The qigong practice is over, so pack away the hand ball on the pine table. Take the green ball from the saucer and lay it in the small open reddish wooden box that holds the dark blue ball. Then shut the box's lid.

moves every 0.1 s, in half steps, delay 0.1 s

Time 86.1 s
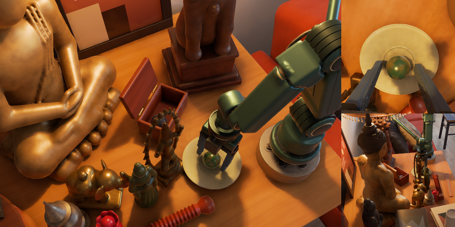C558 R522688332492600497578504438060

hold
hold
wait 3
R502482501500502500500
R501462506500506500500
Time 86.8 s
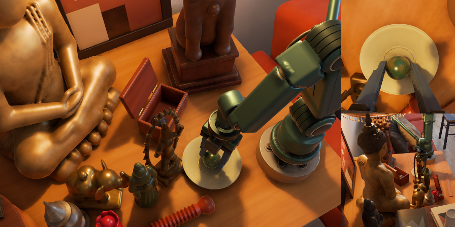C558 R522688332492600497578504438044

R500434519498514506500
R497420538498524511500
R484428566499534516500
R466448590499540516500
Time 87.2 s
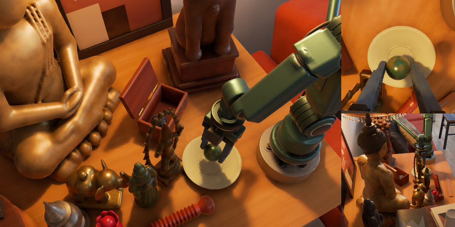C558 R521679335489599497574506433044

R442466603498544506500
R425476608498544496500
R416480603497544486500
R413484596499540483500
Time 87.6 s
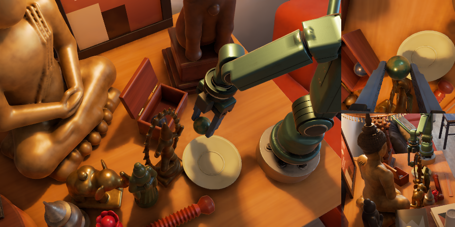C558 R514671350484599498556507417044

R417484587500538481500
R421486577500534481500
R434490565500528486500
R452494548500520488500
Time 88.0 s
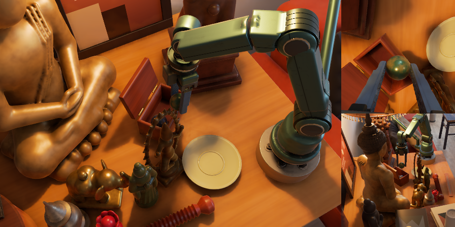C558 R500668364495600499536501407044

R471498529502514494500
hold
hold
R499500502500500500500
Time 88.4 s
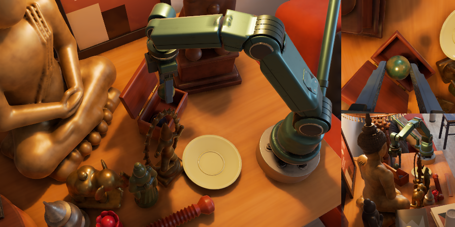C558 R493667370500600500527500404044

hold
hold
R500512500
R501524498
R501540498
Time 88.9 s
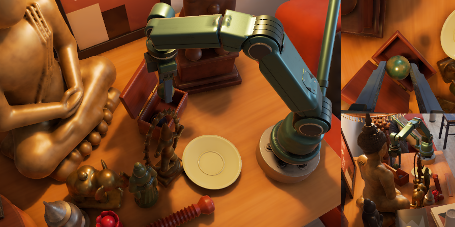C558 R493668371500600500527500404044

R500548500
R500552500
R500550500
R500548500
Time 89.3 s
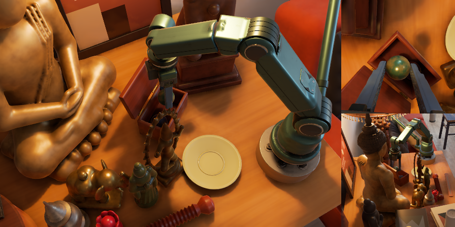C558 R493675371500600500527500404044

R500548500
R500544500
R500538500
R500526500
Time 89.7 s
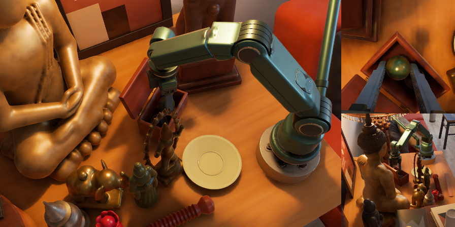C558 R493683371500600500527500404044

R500516500498500499510
R500508500498500499504
hold
hold
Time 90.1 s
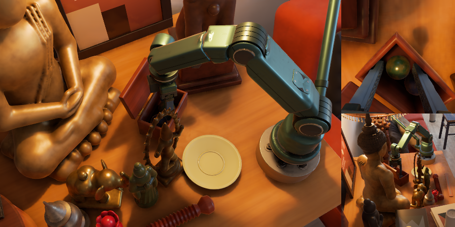C558 R493687370501600500527499404052

hold
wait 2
R500484500
R500466500
R500444500
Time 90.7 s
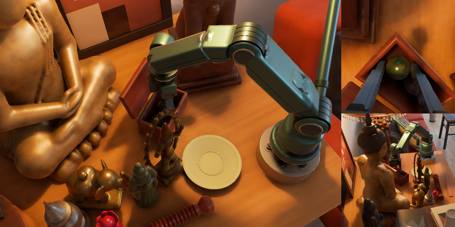C558 R493686371501600499527499404048

R500426500501500503507
R496410499503498507500
R491398499507494514512
R484386499512490522500
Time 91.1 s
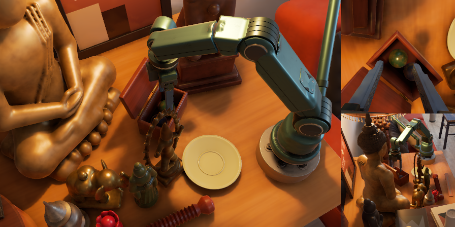C558 R493673371498600500527501404066

R476382501516488530511
R451392509519490534500
R430416516518492535500
R420464520515496529500
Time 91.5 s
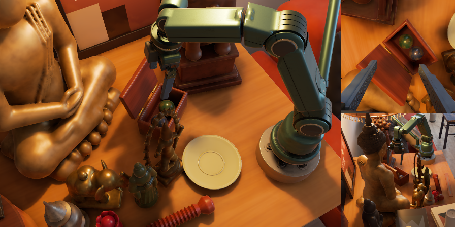C558 R488655371481598509532515406078

R428510520510498521500
R451542516
R475550510503500507500
R500536500
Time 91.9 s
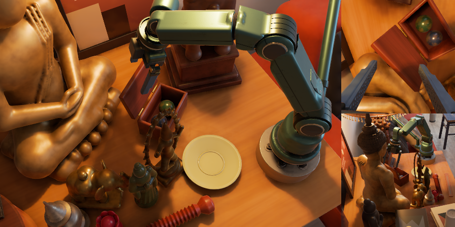C558 R477656374470595514531523408078

R517516492
R534500484
R546498477500498500500
R555504474501496498500
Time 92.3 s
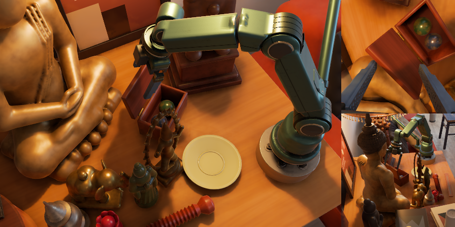C558 R479658373469594514531524408078

R559514472501492498500
R555524474503490499500
R549532477504488501500
R541538481506488502500
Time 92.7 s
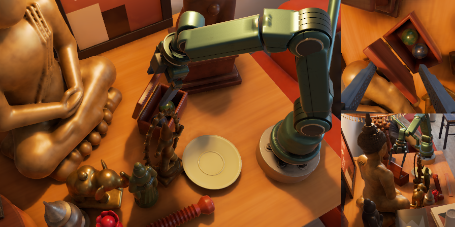C558 R489661368468594514535525410078

R534542484507488504500
R526540486507490504500
R521538490507492504500
R514530493505494503500
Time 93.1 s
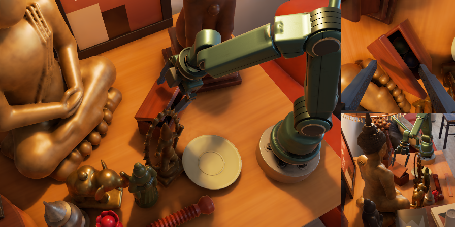C558 R494667366465592516540530413078

R510526495
R507520497
R504516498500498500500
R503512499
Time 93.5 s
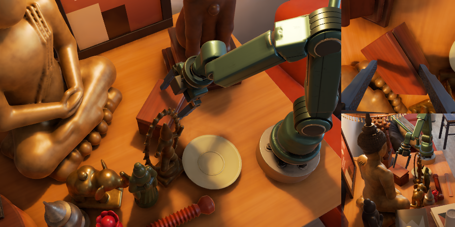C558 R496672365464592516541532415078

R501508498
R500506500
R500504500
R500504500
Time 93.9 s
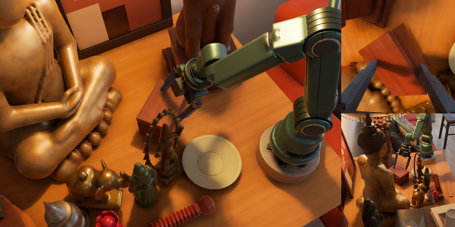C558 R496673365464592516542532415078

hold
R500502500
R500502500
R500504500
hold
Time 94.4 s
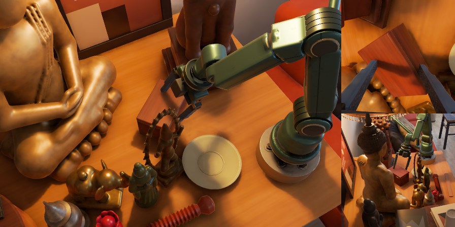C558 R496674365464592516542532415078

hold
R500502500
hold
hold
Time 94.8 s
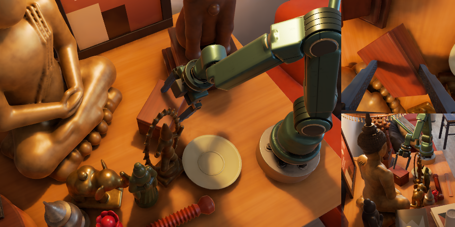C558 R496674365464592516542532415078

hold
R510488495
R520470491497500498500
R529440488493500496500
R534418484489498495500
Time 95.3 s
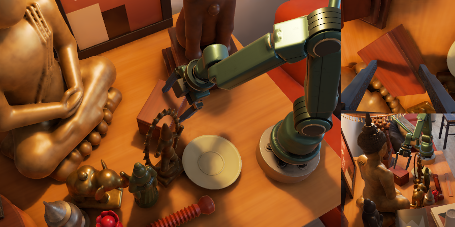C558 R498673364464592516542531415078

R535406482485498493500
R534408481485498493500
R527428484488498492500
R519450489
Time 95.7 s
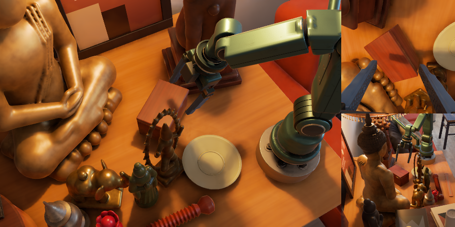C558 R503658362467594510543524413078

hold
hold
hold
R500500500
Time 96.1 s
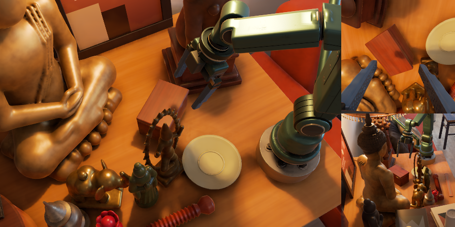C558 R506652361469595507544521413078

hold
hold
hold
hold
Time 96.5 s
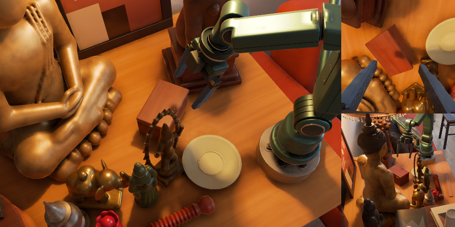C558 R506652361469595507544521413078

hold
hold
hold
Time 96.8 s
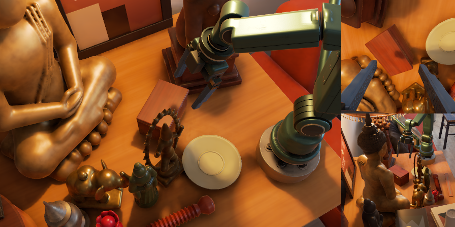C558 R506652361469595507544521413078

hold
hold
hold
hold
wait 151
done
